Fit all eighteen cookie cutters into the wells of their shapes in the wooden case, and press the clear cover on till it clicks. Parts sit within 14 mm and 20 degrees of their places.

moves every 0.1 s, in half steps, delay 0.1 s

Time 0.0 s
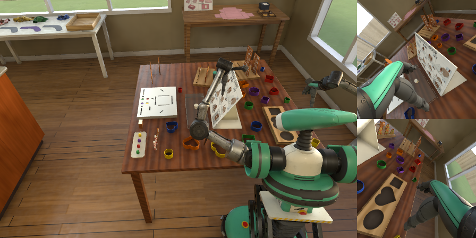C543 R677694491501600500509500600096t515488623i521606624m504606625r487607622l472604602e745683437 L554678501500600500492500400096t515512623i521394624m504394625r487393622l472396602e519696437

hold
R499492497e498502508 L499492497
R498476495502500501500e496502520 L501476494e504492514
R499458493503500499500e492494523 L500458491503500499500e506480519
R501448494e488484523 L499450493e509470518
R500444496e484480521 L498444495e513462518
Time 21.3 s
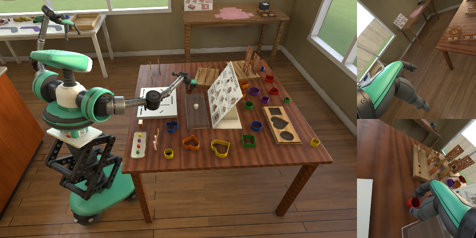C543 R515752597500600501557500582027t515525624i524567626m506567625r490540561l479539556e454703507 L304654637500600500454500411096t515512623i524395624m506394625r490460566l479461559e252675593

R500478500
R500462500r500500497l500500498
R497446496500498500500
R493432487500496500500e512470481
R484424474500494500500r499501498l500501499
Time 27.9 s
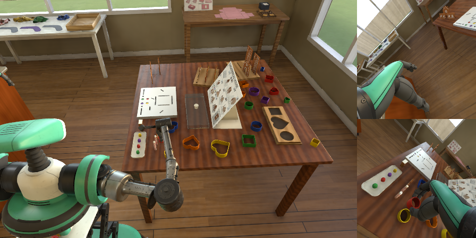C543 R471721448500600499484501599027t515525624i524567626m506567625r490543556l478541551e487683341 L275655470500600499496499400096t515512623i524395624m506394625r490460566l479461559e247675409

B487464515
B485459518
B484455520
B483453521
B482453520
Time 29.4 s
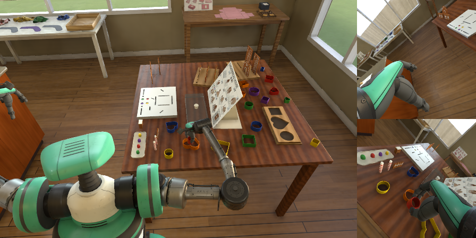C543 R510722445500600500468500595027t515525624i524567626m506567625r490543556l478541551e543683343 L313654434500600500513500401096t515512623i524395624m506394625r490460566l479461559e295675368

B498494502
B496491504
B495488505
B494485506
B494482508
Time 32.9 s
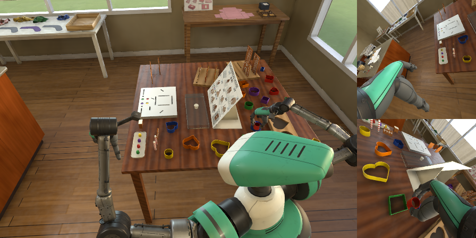C543 R608722471500600500430500571027t515525624i524567626m506567625r490543556l478541551e680683392 L436654375500600500555500416096t515512623i524395624m506394625r490460566l479461559e446675309

B484454520
B484456519
B485457518
B485459517
B486461517
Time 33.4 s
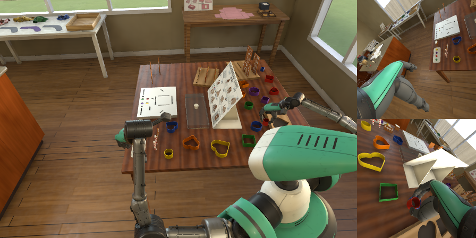C543 R623722479500600500425500566027t515525624i524567626m506567625r490543556l478541551e701683406 L458654371500600500561500420096t515512623i524395624m506394625r490460566l479461559e473675306

B487464516
B488466514
B489469513
B490471512
B490474511
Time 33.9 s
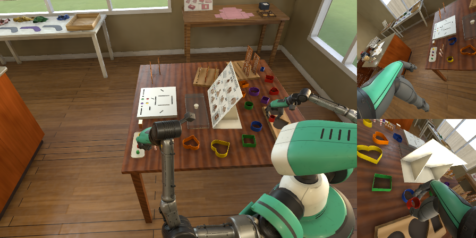C543 R634722486500600500421500562027t515525624i524567626m506567625r490543556l478541551e716683418 L475654369500600500565500424096t515512623i524395624m506394625r490460566l479461559e494675305

B491477510
B492480509
B494483508
Rt502511498i499493498m500496499l500501500 B495485506
B496488505
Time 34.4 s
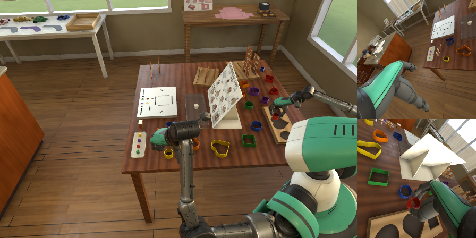C543 R640722491500600500419500559027t515525624i524567626m506567625r490543556l478541551e725683426 L486654368500600500567500426096t515512623i524395624m506394625r490460566l479461559e508675305

B497492504
B498495502
hold
hold
hold
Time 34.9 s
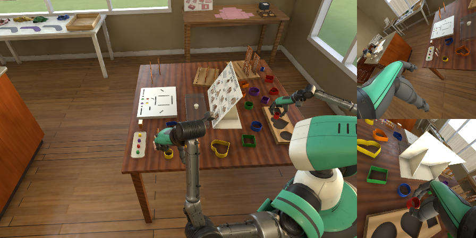C543 R642722492500600500419500558027t516525624i524566626m506567625r490543556l478542551e728683429 L489654368500600500568500427096t515512623i524395624m506394625r490460566l479461559e512675305

hold
hold
R511504492 L499510511500498500500t500498501i500505501m500502500e502502492
R524512481500498500500 L497524523500496500500t500493501i500511501m500508500e502500492
R541522465500496500500 L494540537500494500500t500489501i500514501m500512500e498512495
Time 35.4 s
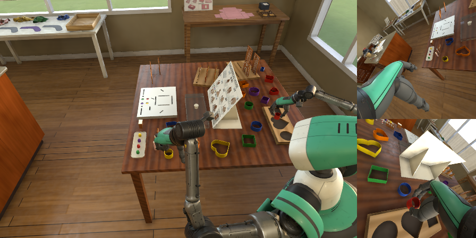C543 R643722491500600500419500558027t516525624i524566626m506567625r490543556l478542551e729683428 L488655370500600500569500427096t515512623i524396625m506394625r490460566l479461559e512675304

R556530453500494500500 L493556553500490500500t500488501i500512500m500512500e497518505
R564538448502492501500 L490570567500484500500t500488500i500504500m500512500
R563546449500490500500 L489584578500480500500t500495500i500504500m500505500
R543544466 L488588584502478501500t500495500m500505500
R523542483498496499500 L488590584500476500500t500495500i500503500
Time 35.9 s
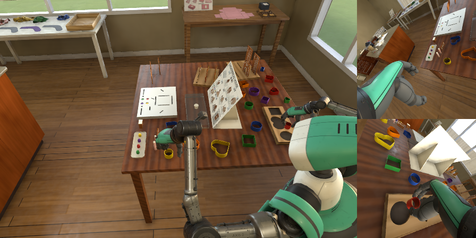C543 R657731479500600501415500553027t516525624i524566626m506567625r490543556l478542551e736681407 L486672385500600499577499436070t515496624i524411626m506411625r490460566l479461559e511679307

R510530494 L488590584500474500500t500484500i499507500m500507499r500499498l500500498
R503518499 L487590586502474501500t500497500i500501500m500502500r500499500l501500500
R500508500t500511497i500494498 L487588586502472501500t500503500m500499500e497518557
R500504500 L488588584500470500500r500500501l500500501
L488588584500472500500
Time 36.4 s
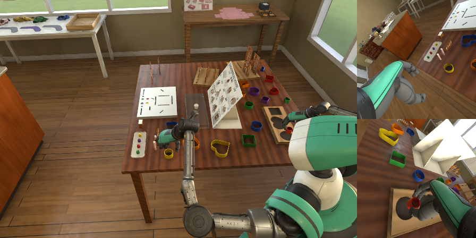C543 R660739477500600500414500551027t515525624i524566625m506567625r490543556l478542551e736681403 L482699411501600500591499459061t515490625i524414626m506414625r490459566l479461559e509686321

L488590584502474501500
L488590584501474503500
L487590581501476503500
L488588579502478501500
L489586573502480501500
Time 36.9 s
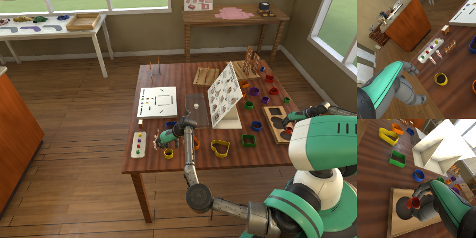C543 R660739477501600500414500551027t515525624i525566625m506568626r490543556l478542551e736681404 L479721431501600500598499480065t515493625i524414626m506413625r490460566l478461559e513693344

L492576559501486503500
L494562542501490503500
R501498498 L495542522
Rt502511498 L498530508
L497516501
